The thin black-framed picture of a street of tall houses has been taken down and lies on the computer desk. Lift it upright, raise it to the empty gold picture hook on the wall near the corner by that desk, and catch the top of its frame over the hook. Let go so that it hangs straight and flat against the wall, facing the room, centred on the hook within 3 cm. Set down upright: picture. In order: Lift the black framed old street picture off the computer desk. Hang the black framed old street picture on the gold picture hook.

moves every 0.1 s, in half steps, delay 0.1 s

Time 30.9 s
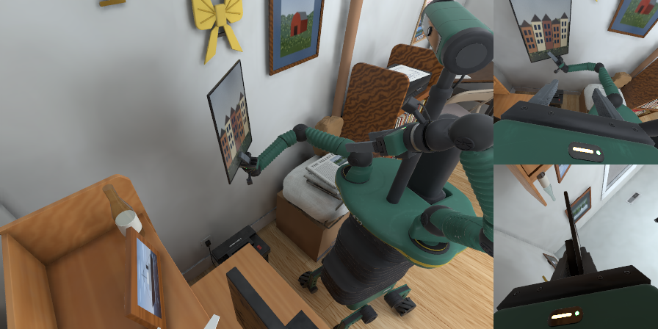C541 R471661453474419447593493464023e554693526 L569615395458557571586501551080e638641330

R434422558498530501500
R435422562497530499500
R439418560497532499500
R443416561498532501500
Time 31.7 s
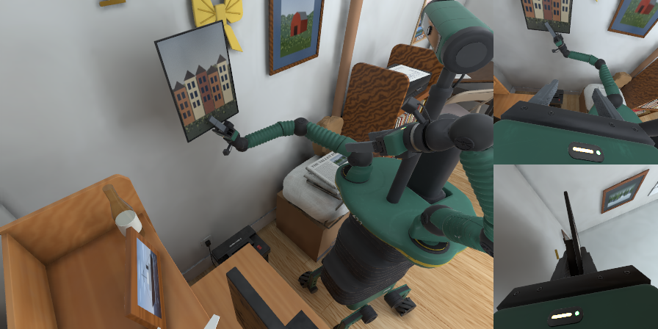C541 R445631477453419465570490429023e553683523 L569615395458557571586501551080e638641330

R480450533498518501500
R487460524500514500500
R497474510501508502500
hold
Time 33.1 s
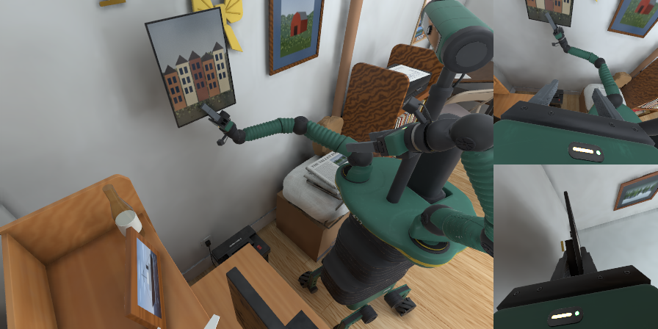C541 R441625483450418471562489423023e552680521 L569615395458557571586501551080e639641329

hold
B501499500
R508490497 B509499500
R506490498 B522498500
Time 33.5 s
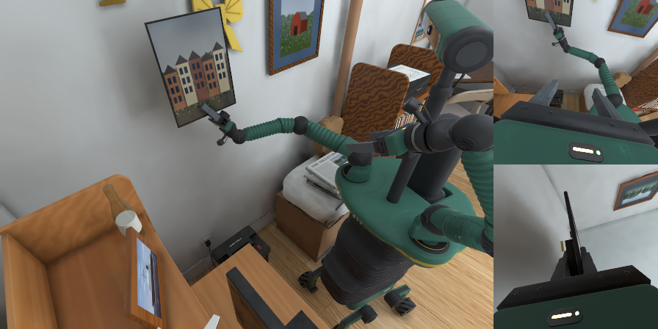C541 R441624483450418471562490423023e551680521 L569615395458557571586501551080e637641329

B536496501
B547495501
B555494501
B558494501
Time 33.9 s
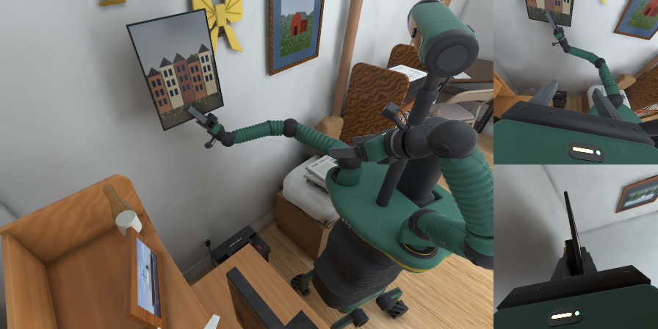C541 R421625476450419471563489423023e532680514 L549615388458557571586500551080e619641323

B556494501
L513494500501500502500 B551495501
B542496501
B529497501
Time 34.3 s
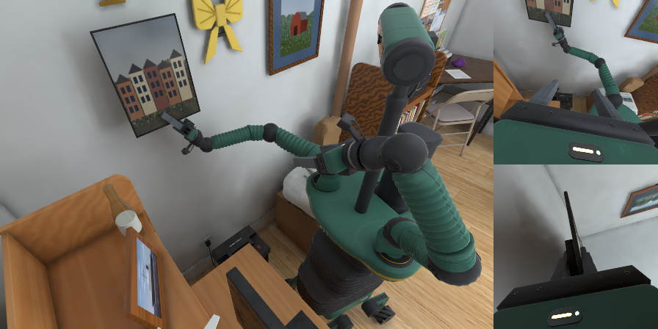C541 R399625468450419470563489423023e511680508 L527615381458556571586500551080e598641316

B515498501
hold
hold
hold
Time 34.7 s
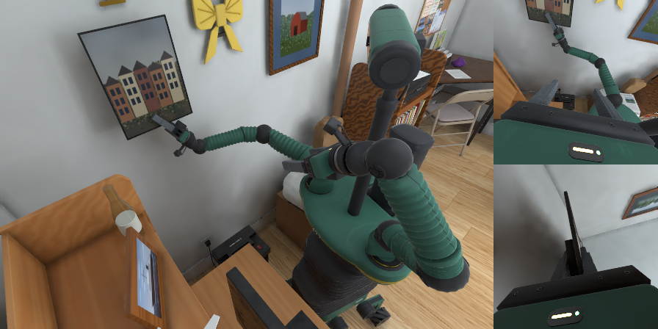C541 R397624467450418471563489423023e507680507 L525615380457556571586501551080e595641315

hold
hold
hold
hold
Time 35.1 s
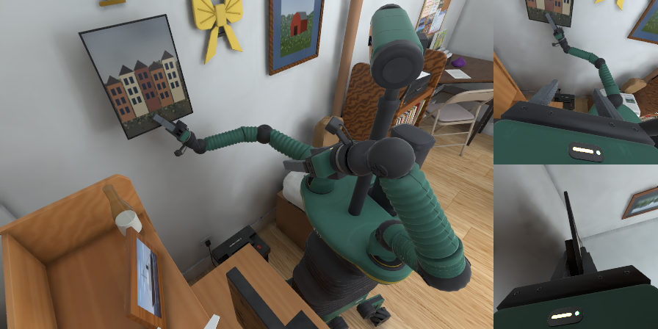C541 R396625467450419470563489423023e507680506 L524615380457556571586501551080e595641315

hold
hold
hold
R502472499
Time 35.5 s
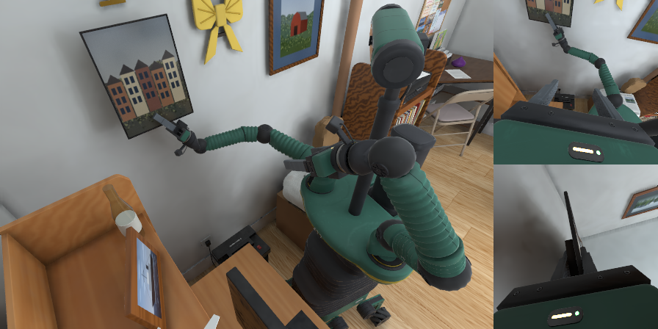C541 R397624467450418470563489423023e507680506 L525615380457556571586501551080e595641315

R499450504
R498426507
R498414507498500501500
R496410508
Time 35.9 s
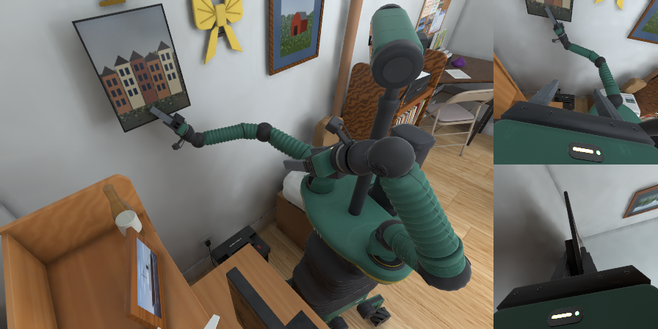C541 R395613469449419470563489423023e507674503 L525615380457556571586501551080e595641315

R495412510
R488424519499500503500
R482442527496502501500
R482466527496502499500
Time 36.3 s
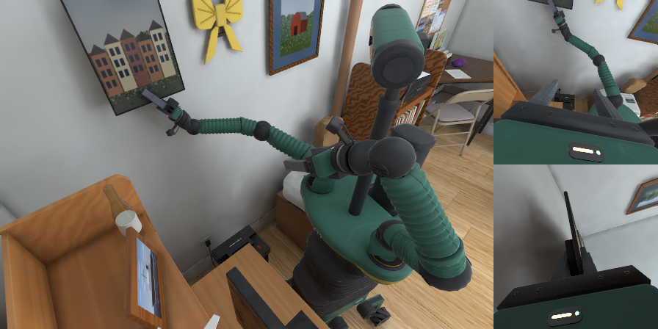C541 R391599473449419471564488424023e503669494 L525615380457556571586501551080e595641315

R486488522496502499500
R496500512
R502502506498500501500
R506498500
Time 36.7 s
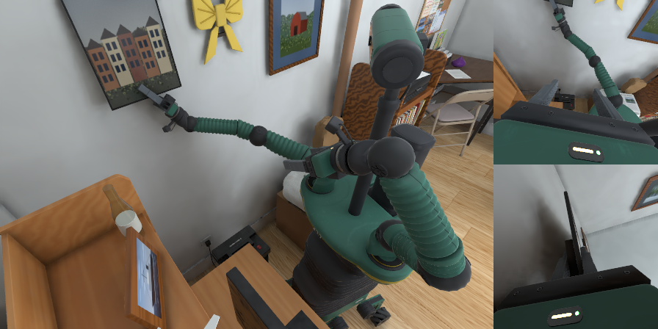C541 R388599476449418473563486424023e500671489 L525615380457556571586501551080e595641315

R506494500499500498500
hold
hold
R506490498497500499500
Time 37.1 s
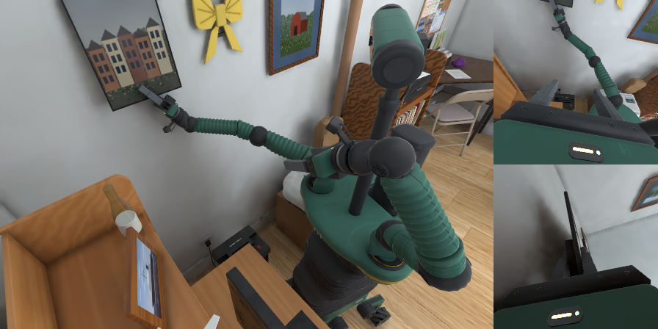C541 R388599477449419473563486424023e500671489 L525615380457556571586501551080e595641315

hold
hold
hold
R506494500
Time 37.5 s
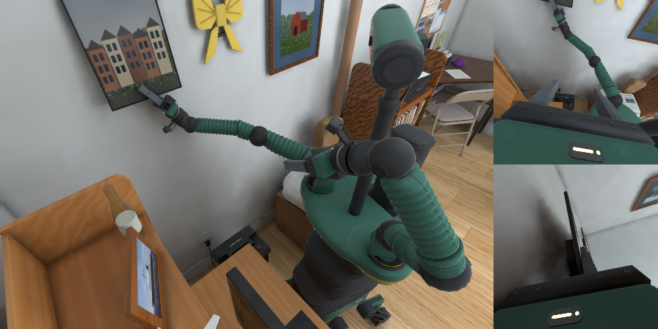C541 R388599476449419473563486424023e500671489 L525615380457556571586501551080e595641315

R506498498
R506502498
R506504498
R504504501
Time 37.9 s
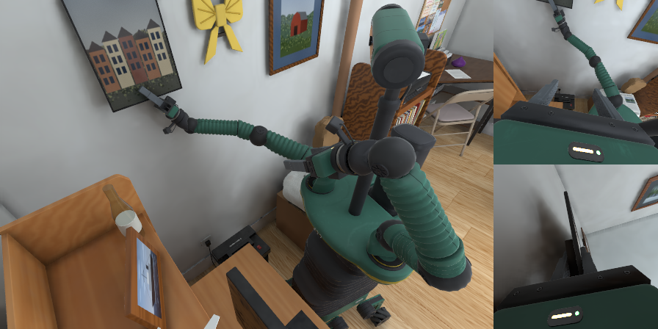C541 R388601476449418473563486423023e500671491 L525615380457556571586501551080e595641315

R506504498
R506502498
R506492498500500500500
hold
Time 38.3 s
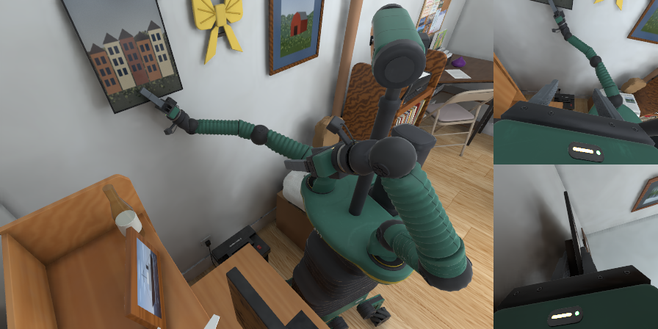C541 R388602477448419473563486423023e501671492 L526615380457556571586501551080e595641315

hold
R505490496
hold
hold
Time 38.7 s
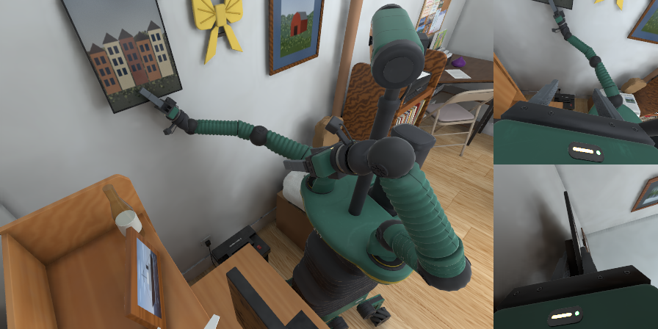C541 R388602477449418473563486423023e500672491 L525615380457556571586501551080e595641315

R508496497499498498540
R506496498499498498540
R506496498499500498540
R503494497497500499540
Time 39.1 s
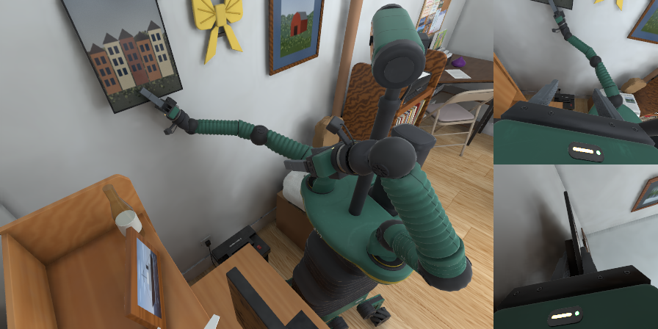C541 R388602477448419473562485423026e501671492 L525615380457556571586501551080e595641315

R503496497498498501540
R505496496500498500529
hold
hold
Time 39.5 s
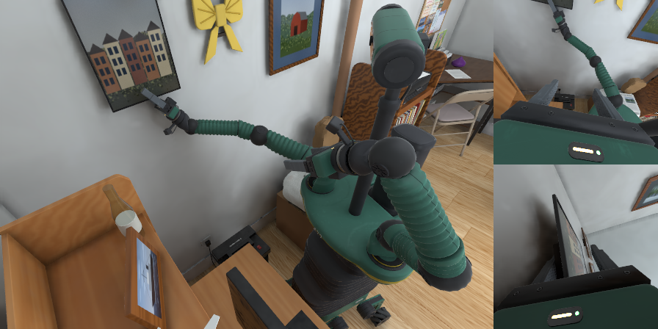C541 R388602477448419474563485424070e501671492 L525615380457556571586501551080e595641315

R506498498
R509510501
R515526505
R521540512
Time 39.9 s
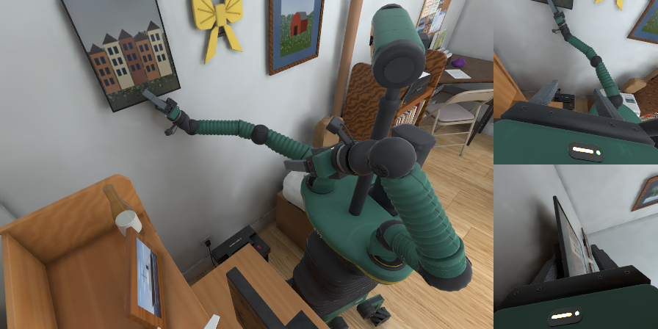C541 R389605477448419473563485424070e502672495 L525615380457556571586501551080e595641315

R524552515
R530562513
R538568506
R554568483e538528559
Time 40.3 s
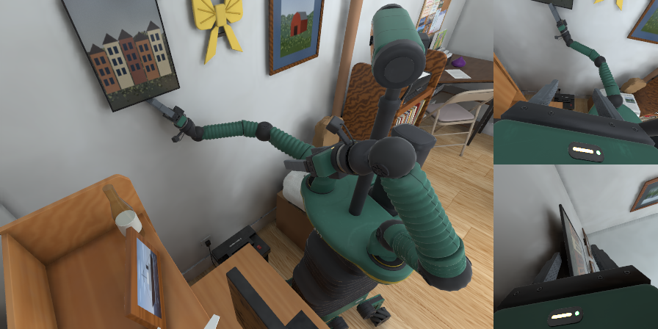C541 R395618480448419474563484424070e508675506 L525615380457556571586501551080e595641315

R568556459
R573542447
R564530448
R551522457
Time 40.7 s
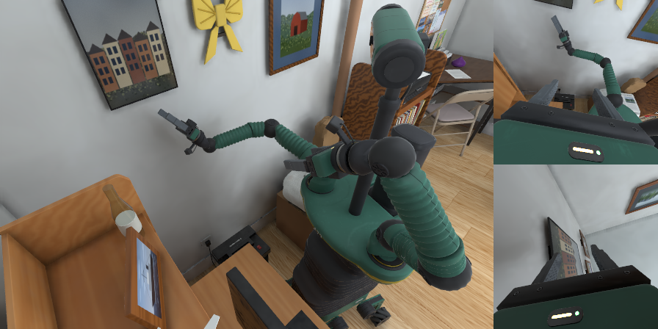C541 R408629471447419474563484424070e517679517 L525615380457556571586501551080e595641315

R536516469
R521508482
R510500492
hold
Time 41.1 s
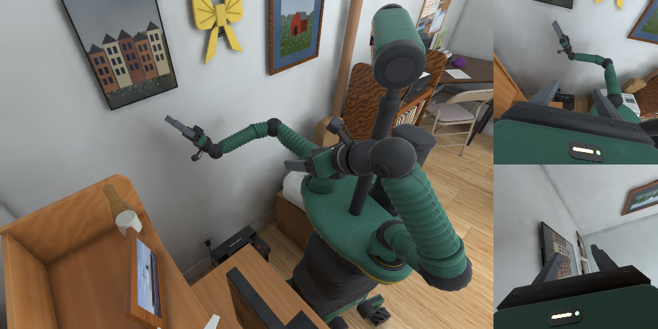C541 R412632467448419474563484424070e519679518 L525615380457556571586501551080e595641315

hold
R504496499
hold
R502498499
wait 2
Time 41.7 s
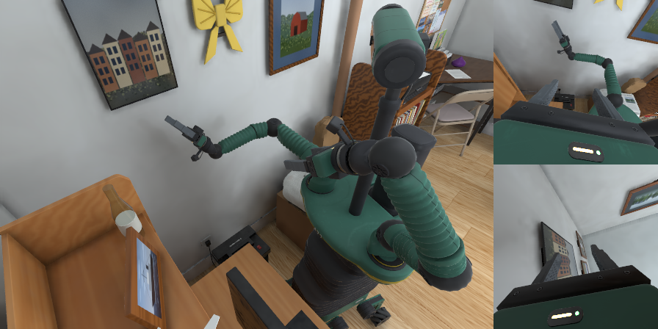C541 R412632467448419473563485424070e518679518 L525615380457556571586501551080e595641315

hold
hold
hold
hold
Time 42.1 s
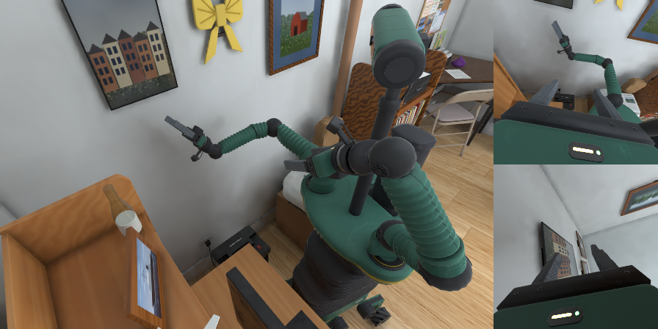C541 R412632467448419473563485424070e518679518 L525615380457556571586501551080e595641315

hold
hold
hold
hold
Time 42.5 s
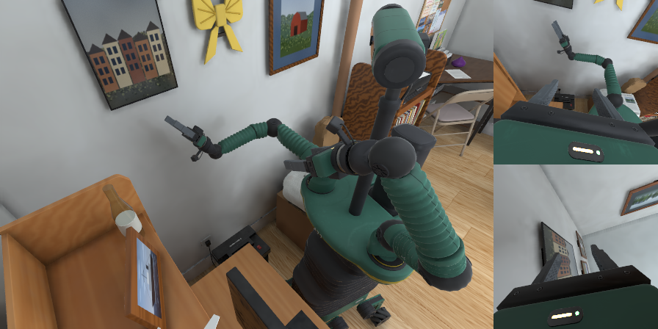C541 R412632467448419473563485424070e518679518 L525615380457556571586501551080e595641315

done
